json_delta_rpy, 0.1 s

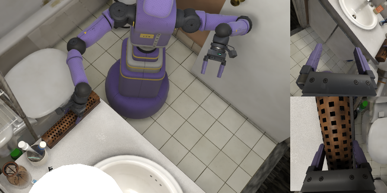R 506 -336 42, 34 -27 -90, -64 -76 -1, 56. L 352 234 252, 83 -17 -53, 0 -95 30, 68. Camera 1037 -174 1589, -38 9 -92, -2 99 11

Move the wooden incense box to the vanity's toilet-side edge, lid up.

{"right": {"position": {"x": 0.1, "y": 0.2, "z": -0.6}, "rotation": {"roll": 0.2, "pitch": -0.1, "yaw": 0.0}, "grip": 1.00}}
